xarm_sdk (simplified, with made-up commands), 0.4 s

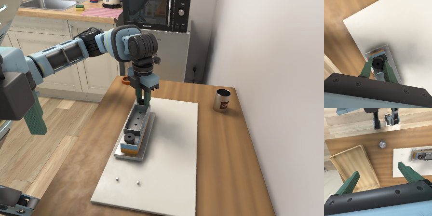R 398 -167 319, 0 0 -100, 0 100 0, 110. L 519 292 87, 0 0 -100, 71 -71 0, 30. Base. Camera 568 -329 529, 3 80 -60, 100 0 5
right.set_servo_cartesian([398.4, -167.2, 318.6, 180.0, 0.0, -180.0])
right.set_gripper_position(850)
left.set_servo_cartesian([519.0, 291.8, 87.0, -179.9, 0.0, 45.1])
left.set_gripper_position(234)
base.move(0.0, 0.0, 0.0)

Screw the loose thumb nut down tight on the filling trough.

right.set_servo_cartesian([398.4, -167.3, 318.7, 180.0, 0.0, -180.0])
left.set_servo_cartesian([519.0, 291.8, 87.1, -179.9, 0.0, 68.1])
left.set_gripper_position(349)
